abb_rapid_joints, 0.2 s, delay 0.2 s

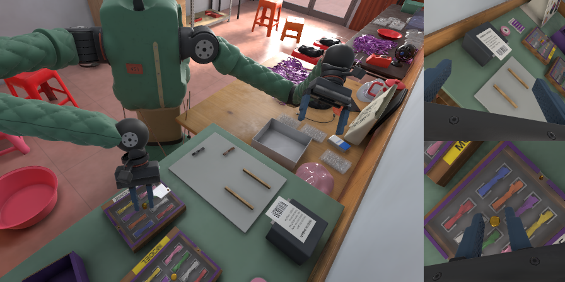R joints 109 30 -109 121 -111 72 91, 708 7 46, 48 4 -87, 9 -100 1, 29. L joints 9 60 31 126 -95 80 16, 616 519 234, 75 -40 -53, -32 -92 24, 110. Torso joints 451. Camera 1037 120 655, -67 14 -73, 15 99 6
T_ROB_R: MoveAbsJ [109.0,30.0,-109.4,120.6,-111.2,71.6,90.6], vmax, fine, tool0;
T_ROB_R: g_MoveTo 29.0;
T_ROB_L: MoveAbsJ [8.5,60.5,30.9,126.2,-94.8,79.9,16.0], vmax, fine, tool0;
T_ROB_L: g_MoveTo 110.0;
Set_torso [451.3];

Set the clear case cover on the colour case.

T_ROB_R: MoveAbsJ [109.8,30.1,-109.1,120.5,-110.2,71.8,90.2], vmax, fine, tool0;
T_ROB_R: g_MoveTo 30.5;
T_ROB_L: MoveAbsJ [8.6,60.6,30.9,126.2,-94.7,79.9,16.1], vmax, fine, tool0;
